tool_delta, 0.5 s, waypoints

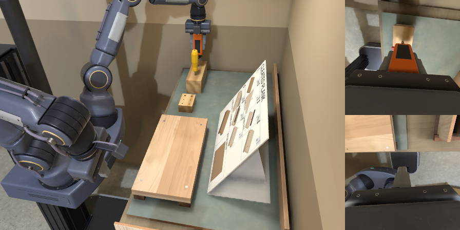R -195 537 480, 7 95 30, -22 31 -93, 0. L 86 611 1299, -1 100 -1, 98 0 -22, 42. Base. Camera 798, -3 61 79, 100 6 0

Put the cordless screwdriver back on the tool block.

R500500500500500500501 L500500518500501501524 B500500500
